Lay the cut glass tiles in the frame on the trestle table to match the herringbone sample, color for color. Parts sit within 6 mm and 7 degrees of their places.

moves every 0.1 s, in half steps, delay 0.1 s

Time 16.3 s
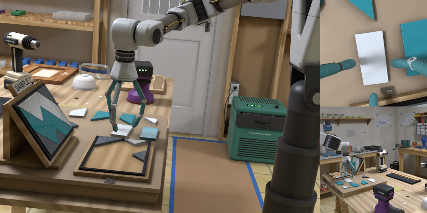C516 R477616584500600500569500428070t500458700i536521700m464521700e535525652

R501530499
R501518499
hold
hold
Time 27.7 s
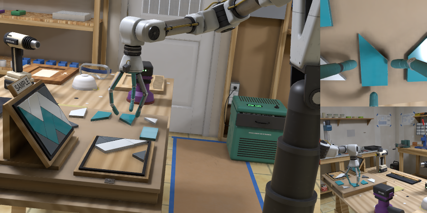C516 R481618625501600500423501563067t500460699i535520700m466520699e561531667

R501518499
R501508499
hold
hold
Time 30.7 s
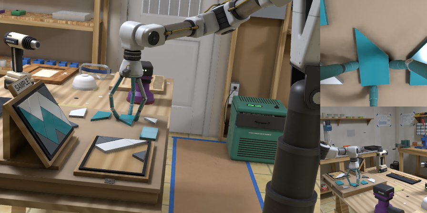C516 R481621626500600500423500563051t500464699i532519700m480512700e561532667

Rm505497500
R503502494
Rm506497499
hold
Rm502499499
Rt500504500i494496499m506496498
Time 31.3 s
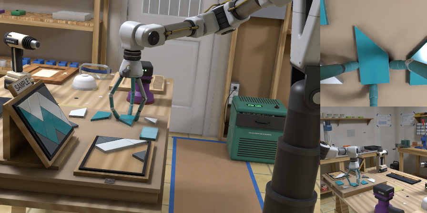C516 R481621626500600500423500563049t500464699i532519699m482510700e561532667

Rt500509499i489493498m511494497
Rt500509498i489492497m512493496
R504496496t500509498i488492497m512494496
R505486497i488492498m511494497
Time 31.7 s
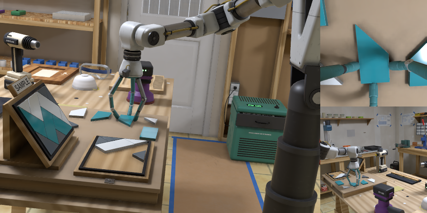C516 R481621625500600500423500563044t500467699i530518699m484509699e561532667

R504472493500492500500i489492498
R502458489500480500500i488492498m510495497
R504452471501462499500
R507450447503442497500
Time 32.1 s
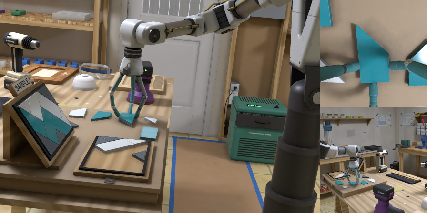C516 R481617624500600500418500558044t500467699i530518699m485508699e561530667

R511458419503426494500
R513470393503414494500
R516484380501408493500
R516492375501406493500
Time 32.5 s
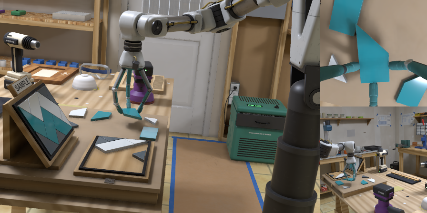C516 R482610611502600502402502518044t500467699i530518699m485508699e553532662

R516496375500404492500e439518445
R516498375500404492500e437516441
R516496375498404490500e436512437
R516496375498406490500e435512431
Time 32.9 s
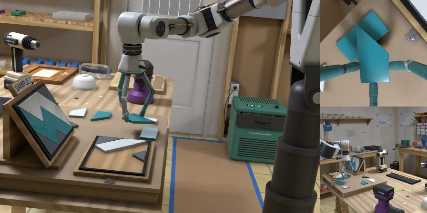C516 R485610589506600504408507461044t500467699i530518699m485508699e542536651

R516496375497406492500
R516498375495406490500
R516498375497404489500
R516498375495404488500
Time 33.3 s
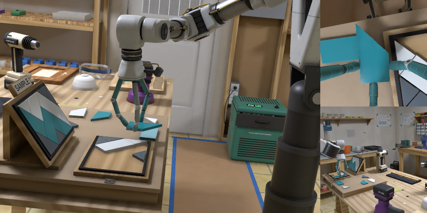C516 R487610568508599506444510418044t500467699i530518699m485508699e531538637

R514500383494408489500
R514502397494412489500m510496497
R513506420495424490500
R508508443495440493500
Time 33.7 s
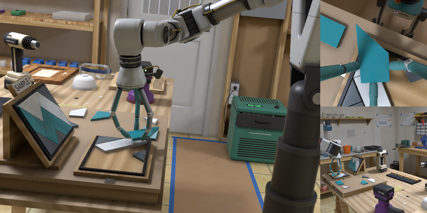C516 R490611549511599509496510401044t500467699i530518699m485509699e522538623

R505508464497460495500
hold
hold
hold
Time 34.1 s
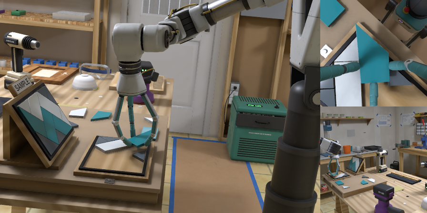C516 R490612543512599510519508402044t500467699i530518699m485509699e520538619

hold
R501502501497502503500
R501506501497504506500t500507499i487491497m510496497
R503510503
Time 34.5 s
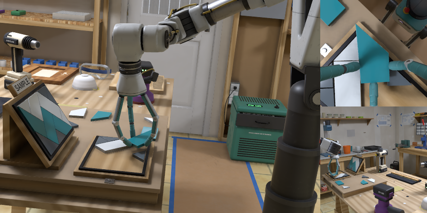C516 R490613543511599509518507402044t500467699i530518699m485509699e521538620

R503512500
R501512499499500501500
R501510499
R501504499
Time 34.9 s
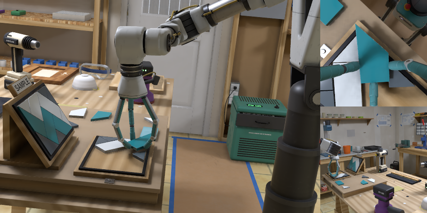C516 R490615544510599508517506402044t500467699i530518699m485509699e522539621

hold
hold
R501498496
R501498496501502499500
Ri487492497m509497498
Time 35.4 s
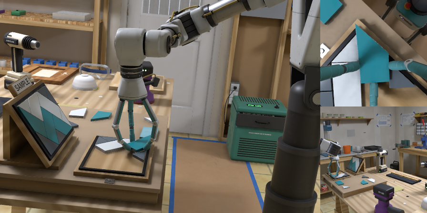C516 R490616543509599508517506402044t500467699i530518699m485509699e522539620

R500498497
hold
hold
hold
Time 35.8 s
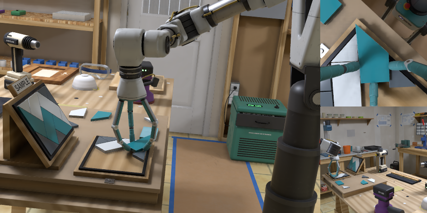C516 R490616543510599508516506402044t500467699i530518699m485509699e522539620

Rt500504500i493496499m505498499
Rt500499500i500500501m500500501
Ri501500500m499500500
Rt500498500i501500500m499501500
Rt500498500i502501499m498502499
Rt500495500i504502500m493504500
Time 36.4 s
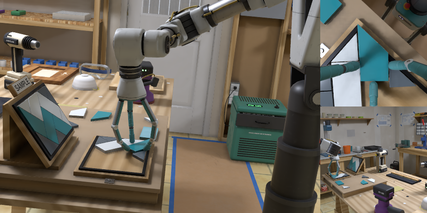C516 R490616543510599508516507402047t500465699i531519700m483510700e522539620

Rt500493500i506503500m486508500
Rt500496500i504502500m485509500
Rt500500501i501500500
Ri498499500
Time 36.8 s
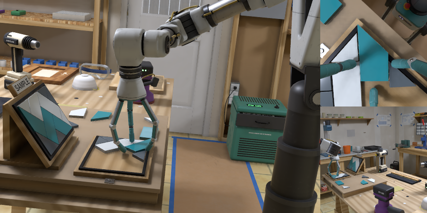C516 R490616543510599508516507402067t500459699i537521700m468519700e522539620

Rt500501500
hold
Ri499499500
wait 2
R501484499
R503472500500500503500
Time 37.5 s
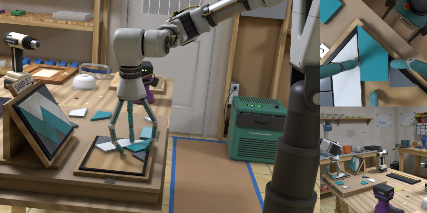C516 R490615543510599508516507402066t500460699i534520700m466520700e522539620

R506468508500500508500
R514474518499500513500
R523482537500500521500
R530488554500500530500
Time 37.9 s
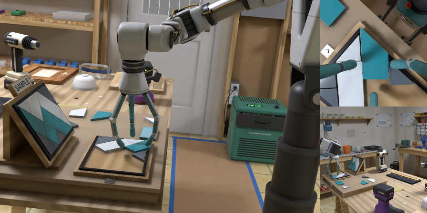C516 R490611545505600508516507402066t500460699i534520700m466520700e523538625

R535492563502498534500
R536496562500498535500e551496584
R531498552500500530500
R523500537500500521500
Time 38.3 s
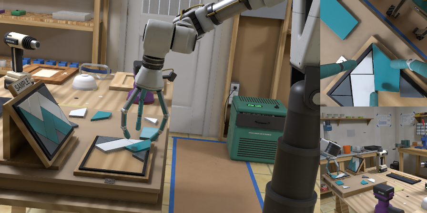C516 R495610556485599508515511402066t500460699i534520700m466520700e532538639

R514508521499500513500
R507516507
R501518499
R500514494
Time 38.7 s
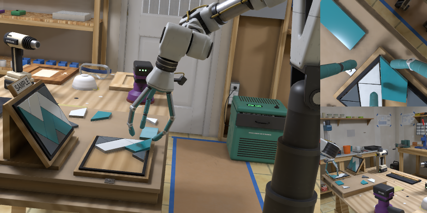C516 R496612560478597508514511402066t500460699i534520700m466520700e535539642

R495508490
R491502486
R485498484
R485498484
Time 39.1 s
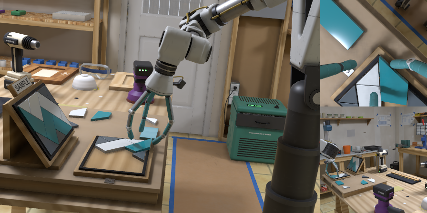C516 R495613558478597508514511402066t500460699i534520700m466520700e534539640

R486498485
R489498488
R492498490
R495498493
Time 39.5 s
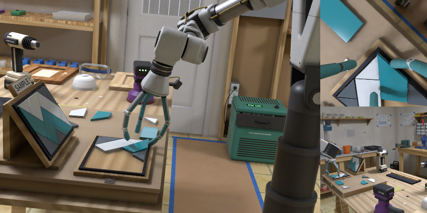C516 R492614556478597508514511402066t500460699i535519700m466520700e532540638

hold
hold
R504496498
R507496501
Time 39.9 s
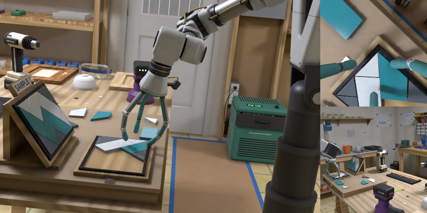C516 R492613556478597508514511402066t500460699i535520700m466520700e532540638

R509496502
hold
hold
hold
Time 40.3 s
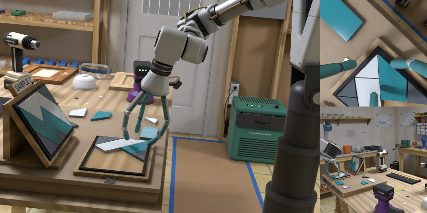C516 R493613556478597508514511402066t500460699i534520700m466520700e533540638

R503484497t500498500i502501500m498501500
R503472500500502500500
R503468511499510499500
R507476528494524497500
R514486547488542495500
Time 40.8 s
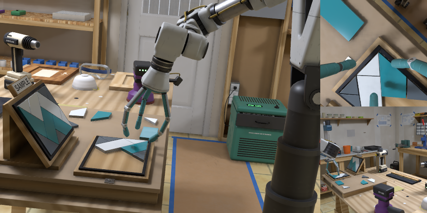C516 R493609557478597508511511401070t500458699i536521700m464521700e533538640

R517490561485558492500
R521494570484570491500
R521498573484578488500
R520504574485582487500e556486561
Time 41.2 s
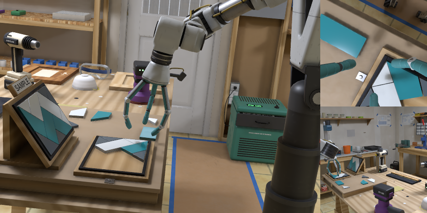C516 R496608568485599506477502403070t500458699i536521700m464521700e542538650

R517510571485584487500e553484555
R515518562488580486500
R514524547491574486500
R509524529494560489500
